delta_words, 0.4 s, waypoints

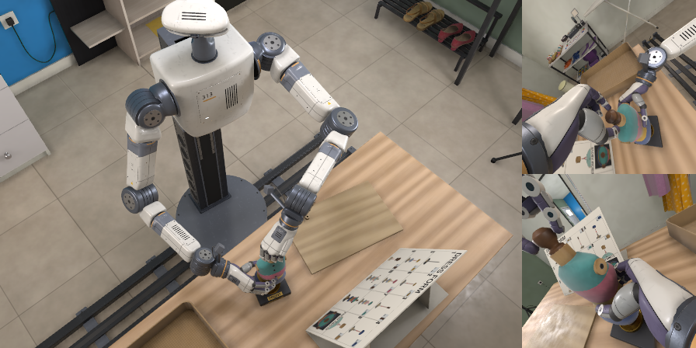R 25 1517 589, 86 34 39, 42 -1 -91, 51, tips 16 12 125, 22 78 125, 4 79 125, -12 79 122, -27 75 109. L 31 1370 597, 0 100 0, 64 0 77, 21, tips 15 -21 124, 15 -72 125, 6 -43 74, -10 -40 66, -21 -39 60. Base. Camera 1673, 0 84 54, 100 0 0

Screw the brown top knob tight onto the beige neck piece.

R down 7 away 1 tipleft 1 close 15t496537490i499482497m500487497r500496500l500498500 L left 1 down 1 near 2 tipaway 0 close 21t500492500i500509500m500500500r500500500l500500500 B500500500
